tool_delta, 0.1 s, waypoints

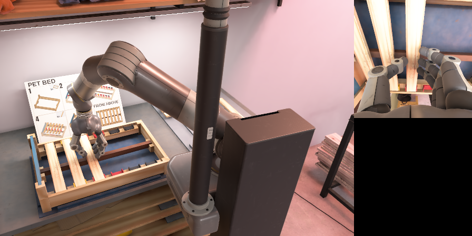R -333 824 1009, 0 100 -1, 90 1 44, 24, tips 0 -25 176, 30 23 178, 0 23 178, -30 22 178. Base. Camera 919, 2 54 84, 100 -3 0

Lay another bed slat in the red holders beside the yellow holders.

R501507484500502500501t500500500i500500499m500500500r500500500 B500500499
